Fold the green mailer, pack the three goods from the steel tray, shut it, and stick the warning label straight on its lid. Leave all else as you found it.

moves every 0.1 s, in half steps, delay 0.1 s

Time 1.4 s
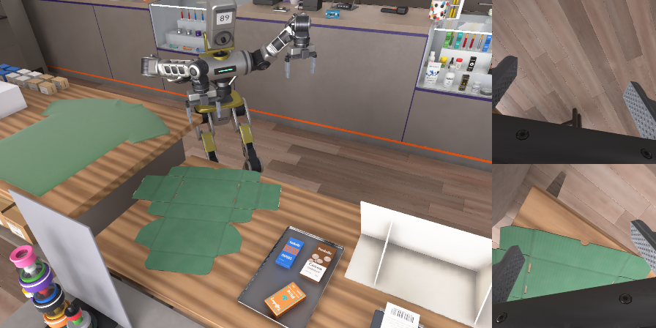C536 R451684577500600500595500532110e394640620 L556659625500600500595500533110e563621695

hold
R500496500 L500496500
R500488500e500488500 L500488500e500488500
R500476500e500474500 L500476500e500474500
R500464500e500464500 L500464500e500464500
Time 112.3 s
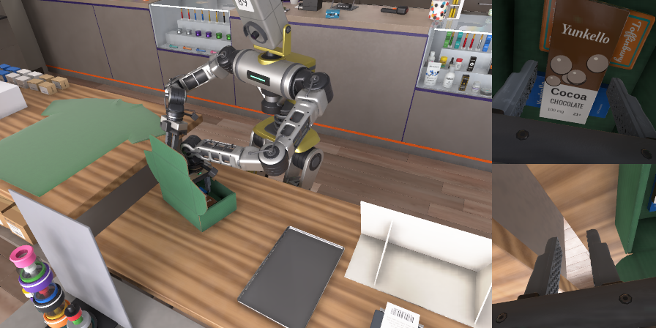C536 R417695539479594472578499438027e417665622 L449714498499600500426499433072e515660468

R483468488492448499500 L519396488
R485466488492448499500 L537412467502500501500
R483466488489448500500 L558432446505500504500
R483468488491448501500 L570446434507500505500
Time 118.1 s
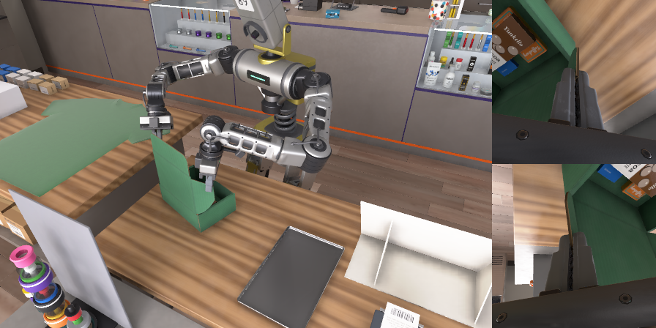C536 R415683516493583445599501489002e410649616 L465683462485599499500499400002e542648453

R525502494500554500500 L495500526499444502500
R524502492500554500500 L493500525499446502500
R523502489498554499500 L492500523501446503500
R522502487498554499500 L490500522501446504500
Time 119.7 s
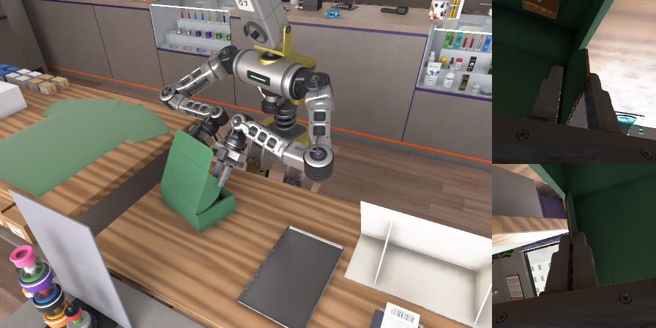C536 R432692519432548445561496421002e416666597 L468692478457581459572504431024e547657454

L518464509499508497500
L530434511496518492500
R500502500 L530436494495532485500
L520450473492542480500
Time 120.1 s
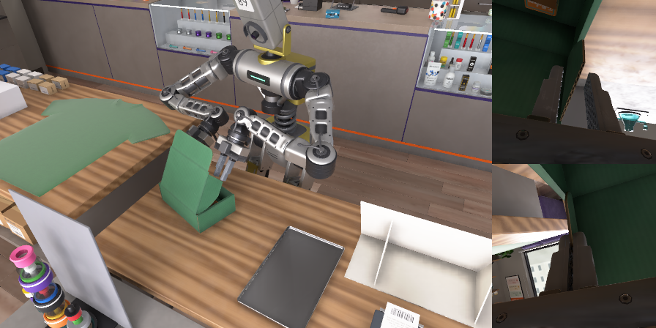C536 R432692519432549445561496421002e416666597 L473683480456582462566500425024e550650452

L517456464491548478500
L516456461491548478540
L515456463491548478540e538454495
R500504500500498500500 L515456463491548478540
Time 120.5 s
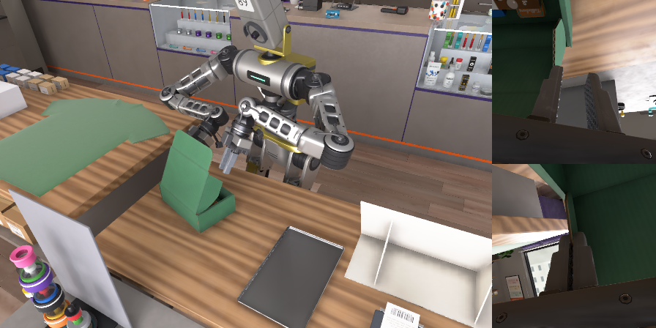C536 R432692519432549445561496421002e416666597 L477673472458586472535487407041e560640450

R502510505497494509500 L515458463491548478527
R505520510491490518500 L514460462489548477500
R506526513487492523500 L509462469489548477500
R506528513485494524500e509518512 L502466482491548478500
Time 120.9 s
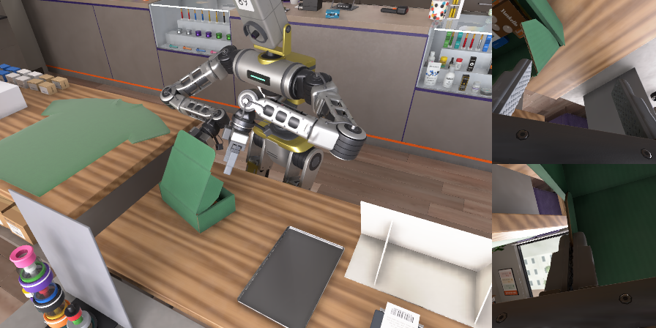C536 R432695520430539440565499424002e417668601 L480664464465591480496477403084e563634450

R506530513483494524500e510518508 L485474507491548478500
R507530511484496522500e513520505 L463484533490546480500
R506520506491498514500 L436498566492542482500
L421512591493536483500
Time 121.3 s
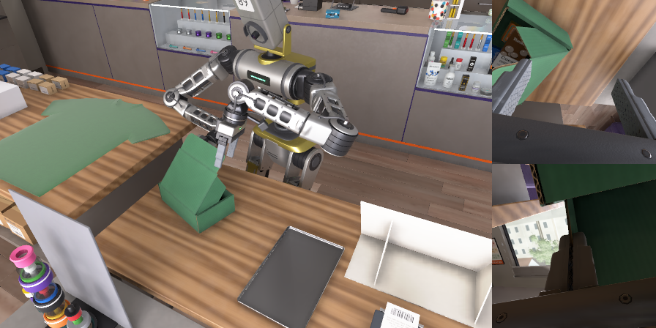C536 R434701522427518434568502426002e419672602 L475659468473595485459475412084e548631450

L415518599493534485500
L417520600493532485500e374482544
L428528600494530487500e393468549
L442534590495526490500e415476548
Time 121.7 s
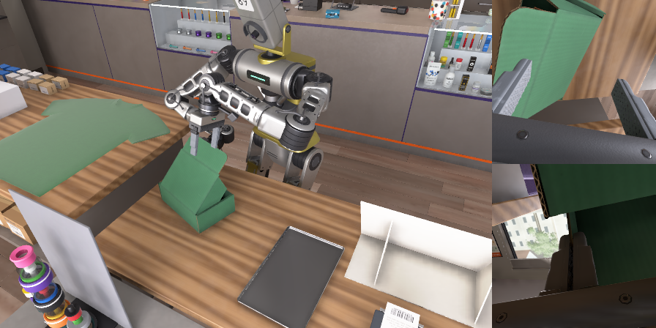C536 R434701522427517434568502426002e419672602 L457663490482597486435478427084e521627458

L468524552498516495500e448496532
L489508517
hold
hold
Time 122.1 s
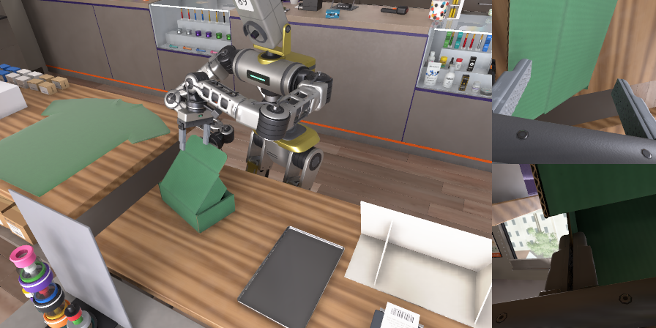C536 R434701522427517433568502426002e419672602 L451667499484598486428479434084e514627462

hold
hold
L511516510
L522534521
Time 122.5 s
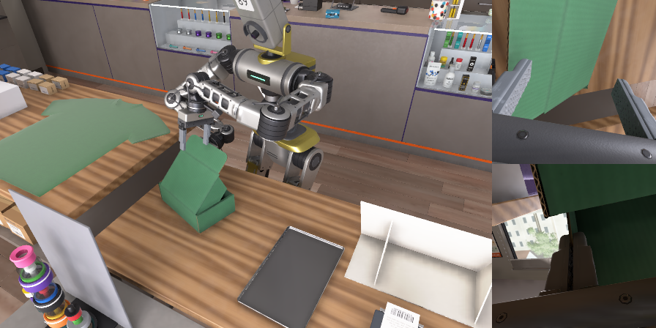C536 R434701522427517433568502426002e419672602 L452668500484598486428479434084e515627462

L526544522
L521546518
L515552512
L507556505
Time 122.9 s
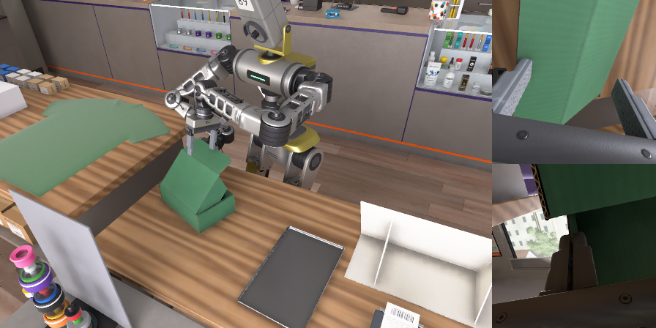C536 R434701522427517433568502427002e419672602 L456678504483598486428478434083e516633461

L497558497
L489556490
L480550480
L477540477
